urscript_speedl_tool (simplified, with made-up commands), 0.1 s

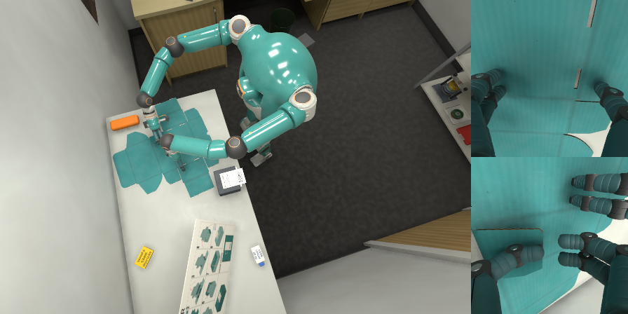R -412 1110 424, 11 81 -57, 44 -55 -71, 14, tips 0 -14 125, 12 17 127, -12 17 128. L -311 1127 335, -6 100 -2, 42 0 -91, 113, tips 0 66 146, 12 -65 146, -12 -64 147. Base. Camera 1145, -1 96 29, 100 1 0

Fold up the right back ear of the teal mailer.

right: speedl(in_tool([0.001, 0.002, 0.016, -0.03, 0.03, 0.00]), a=5)
right: rq_move(195)
right: set_thumb([0.000, -0.019, 0.009])
right: set_index([0.000, 0.000, 0.000])
right: set_middle([0.000, 0.000, 0.000])
left: speedl(in_tool([0.000, 0.000, 0.000, 0.00, 0.00, 0.00]), a=5)
left: rq_move(57)
left: set_thumb([0.000, 0.000, 0.000])
left: set_index([0.000, 0.012, 0.003])
left: set_middle([0.000, 0.000, 0.000])
set_base([0.000, 0.000, 0.00])
